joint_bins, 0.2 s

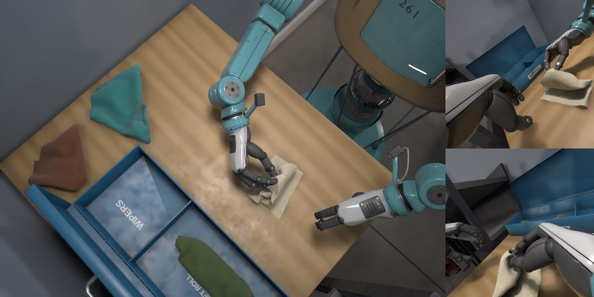R joints 24 13 -21 76 82 -50 3, 501 -24 928, -21 89 -41, 97 23 0, 0, tips 16 37 124, 22 52 125, 4 52 126. L joints 57 51 -83 117 14 -46 71, 473 123 948, 20 -22 -96, -91 33 -26, 36, tips 15 -21 124, 21 -73 125, 4 -73 125. Torso joints 388. Base. Camera 716 22 1773, -21 -20 -96, -70 72 1

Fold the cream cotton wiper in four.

128 124 124 114 146 135 111 0 128 128 128 128 128 128 128 128 128 128 128 128 127 128 128 128 97 128 128 128 128 128 128 128 128 128 129 128 128 128
